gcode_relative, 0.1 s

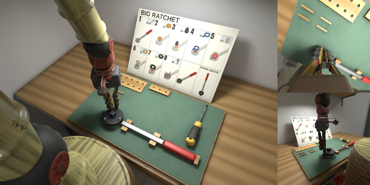R 360 93 66, -1 0 -100, 50 -87 0, 7. Camera 18 -244 654, 56 35 -75, 47 -88 -6

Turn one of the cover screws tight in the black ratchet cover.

G91 G1 X0.2 Y-1.3 Z0.0 A-0.2 B-0.3 C-12.4 S0.0
